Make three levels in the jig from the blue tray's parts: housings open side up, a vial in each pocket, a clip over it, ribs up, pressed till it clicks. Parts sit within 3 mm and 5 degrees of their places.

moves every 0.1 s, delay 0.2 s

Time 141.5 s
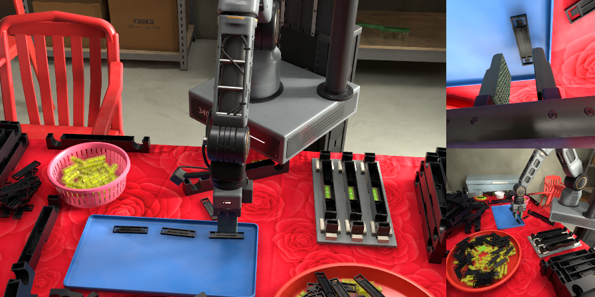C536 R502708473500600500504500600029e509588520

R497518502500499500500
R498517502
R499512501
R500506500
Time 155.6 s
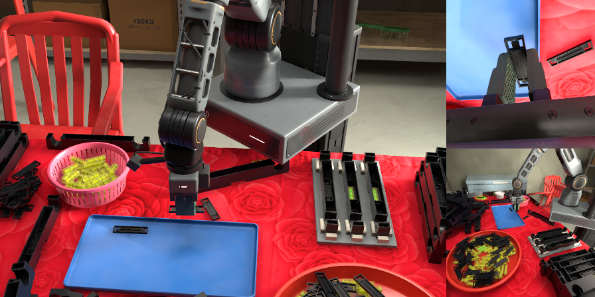C536 R485699479499600500493500600017e503581529

R545496512501481499500
R545499512500481500500
R545500512500481500500
R545500513500481499500
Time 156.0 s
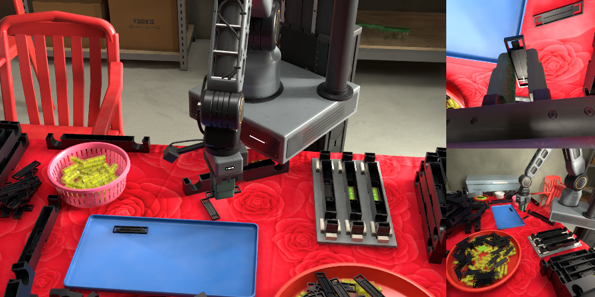C536 R504695484500600500464500593017e512577534

R545500513500481499500
R546501513500481499500
R546501512500481499500
R546500512500481500500
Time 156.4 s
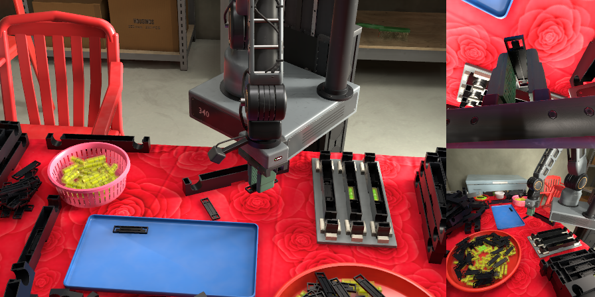C536 R524695490500600500439500579017e521575538

R546500513500481500500
R546501513501481499500
R545503512501481499500
R545506512500480499500
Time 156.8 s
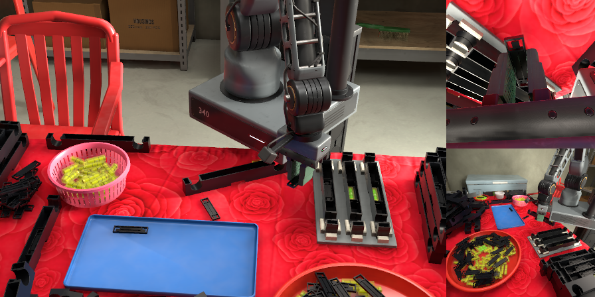C536 R544695496499600499418500558017e530575540

R545509512500480499500
R539514511500481500500
R529521508500482500500
R517522504500484499500
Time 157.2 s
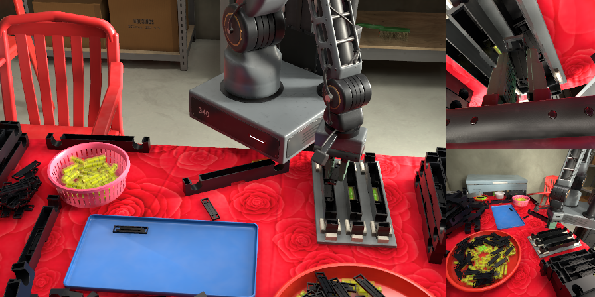C536 R563698501500600500405500531017e540578540

R507517501500488499500
R501510500500492500500
hold
hold
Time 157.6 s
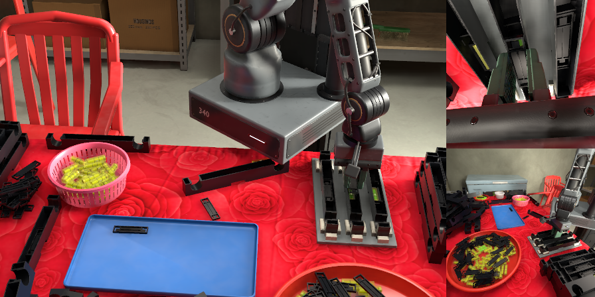C536 R569706503500600500400500510017e545582535

hold
R500500500500500500510
R500500500500500500505
hold
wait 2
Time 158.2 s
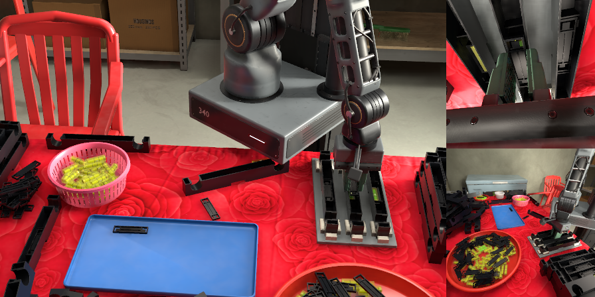C536 R569707503500600500400500508017e545582535

hold
hold
hold
hold
hold
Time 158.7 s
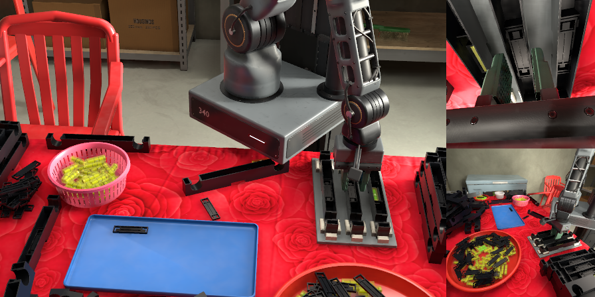C536 R569707503500600500400500508026e545582535

hold
hold
R500500500500500500478
hold
hold
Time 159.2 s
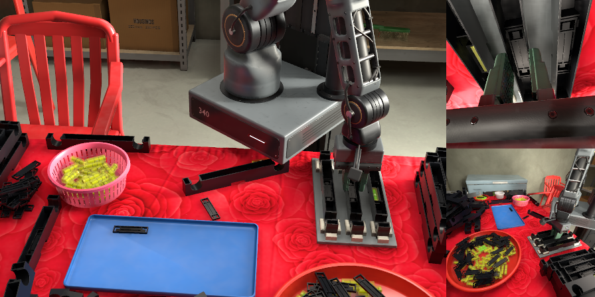C536 R569707503500600500400500508013e545582535

hold
R500503500
R500507500
R500509500
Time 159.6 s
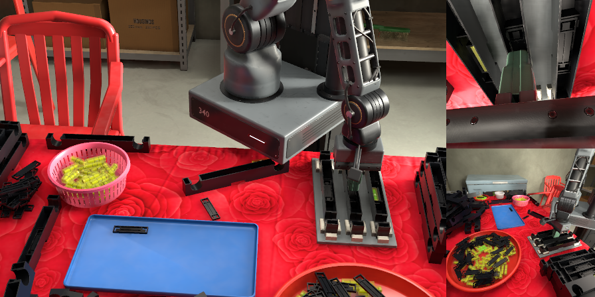C536 R569707503500600500400500508000e546583535

R500509500
R500508500
R500508500
R500511500
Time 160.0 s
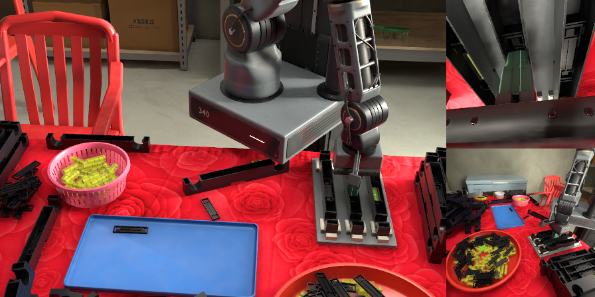C536 R569711503500600500400500508000e547585533

R500514500
R500515500
hold
hold
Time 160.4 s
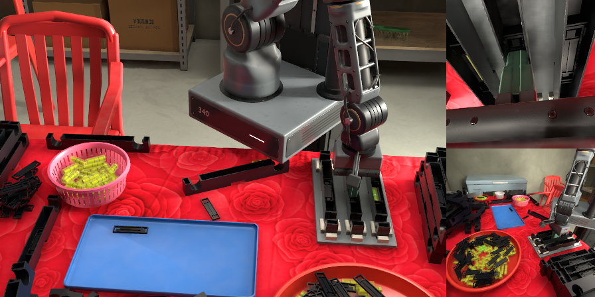C536 R569711503500600500400500508000e548585532

R500507500
R499498500
R494481499500502500500
R486466497500504499500
R470469494500509499500
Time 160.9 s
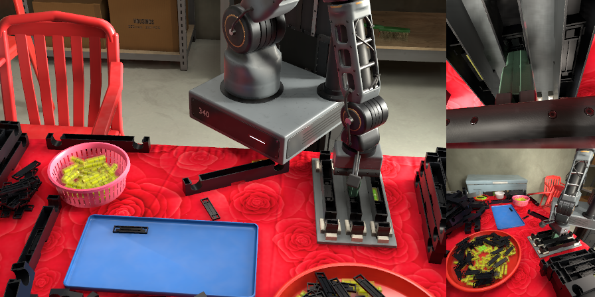C536 R568708502500600500400500509000e545583535

R455482490500514500500
R447492489500518501500
R446496489500519501500
R446498489500519501500
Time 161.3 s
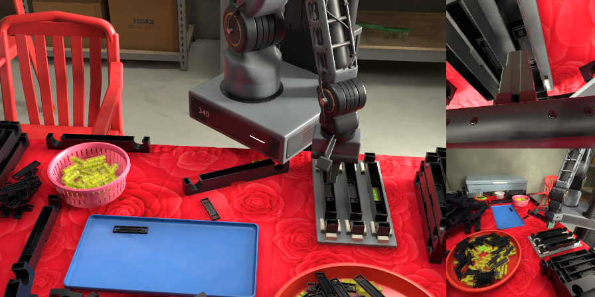C536 R551698499501600500404501528000e533576539

R445500489500519500500
R445500489500519500500
R445500489500519501500
R446500489500519501500
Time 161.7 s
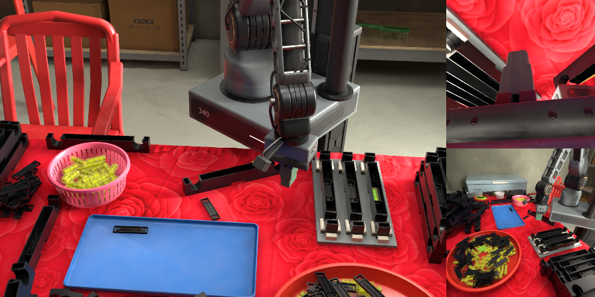C536 R527698494501600500416501555000e522575537

R446500488500519501500
R445501489500519501500
R445501489500519501500
R445500489500519501500
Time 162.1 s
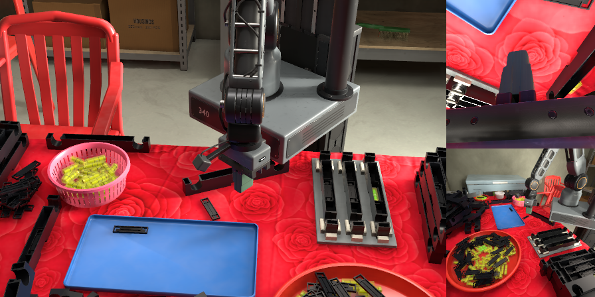C536 R504698489501600500435501576000e511577535

R445500488500519501500
R446500489500519501500
R446501489500519501500
R446504489500519501500
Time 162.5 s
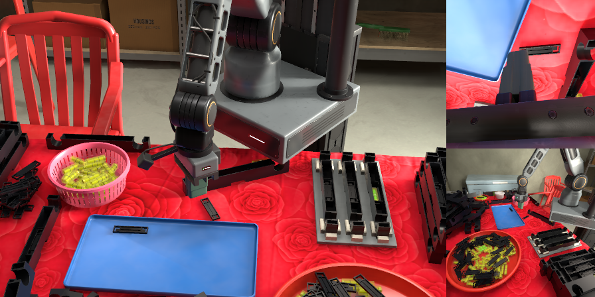C536 R480698484501600500460500592000e500581532

R447509489500519500500
R455515491500519500500
R465519493500519501500
R480518496500515501500
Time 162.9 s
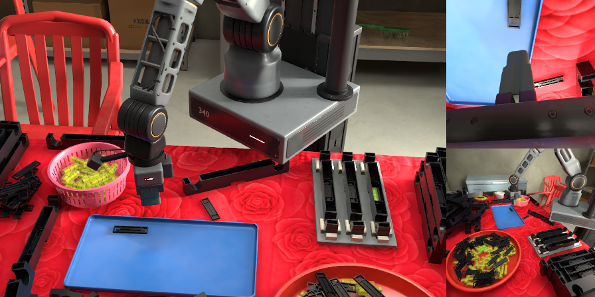C536 R458702479501600500488500599000e488588527

R492514498500510501500
R498507499500505500500
hold
hold
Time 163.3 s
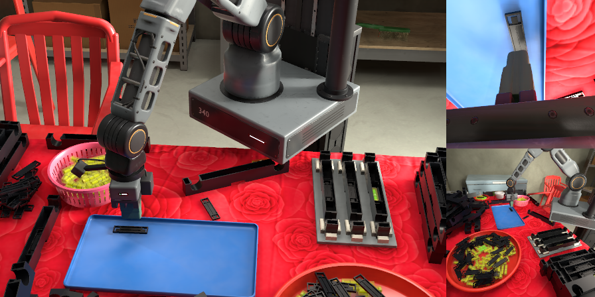C536 R453708478501600500504500600000e484594524

R500500500
R500501500499500501529
R498501500
R497500500500500500500
R497501500
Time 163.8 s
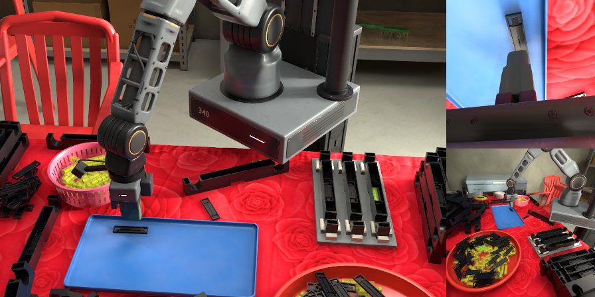C536 R453708478500600499505501600000e484594524

R497503500
R498506500
R499508500
R499511500
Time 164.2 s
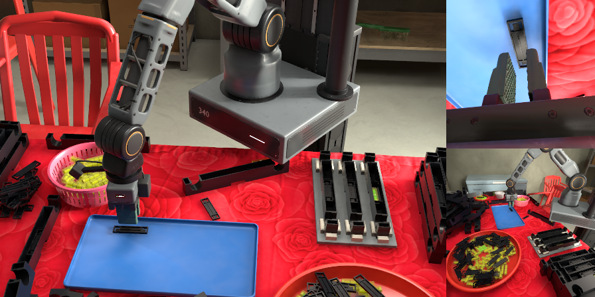C536 R451709478500600500505500600025e483595524

R499512500
R500512500
R500510500
R500508500
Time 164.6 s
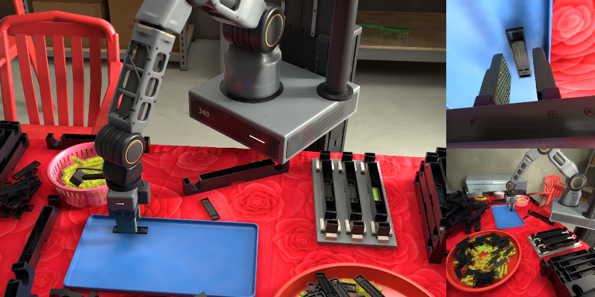C536 R451714478500600500505500600029e481598522

R500505500
R500502500
hold
hold
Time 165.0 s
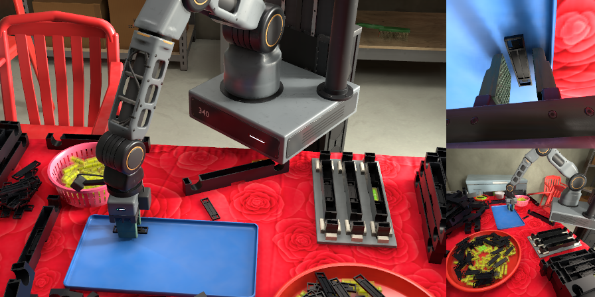C536 R451717478500600500505500600029e481600521

R500500500500500500471
hold
hold
hold
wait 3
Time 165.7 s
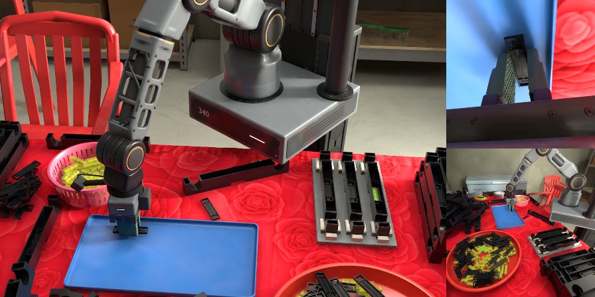C536 R451717478500600500505500600017e481600521

hold
R500496500
R500489500
R503478501500497500500
R509466502500493500500
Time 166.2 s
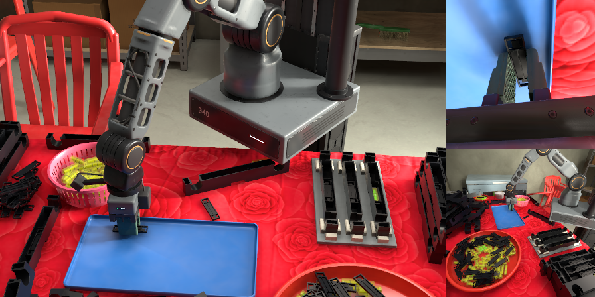C536 R451715478500600500505500600017e481598522

R520462504500489500500
R533467506501486500500
R542477507501485500500
R548486508500485499500
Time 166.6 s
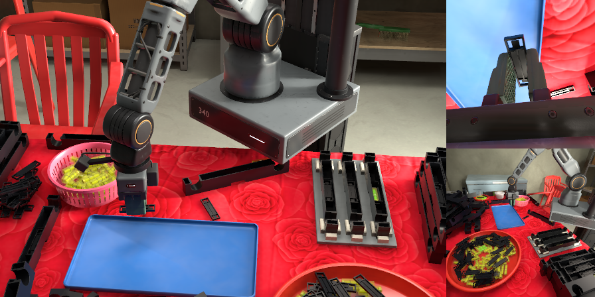C536 R460700480500600500489500599017e490587528

R550492509500485499500
R551497509500485500500
R552500509500485500500
R552501509501485499500
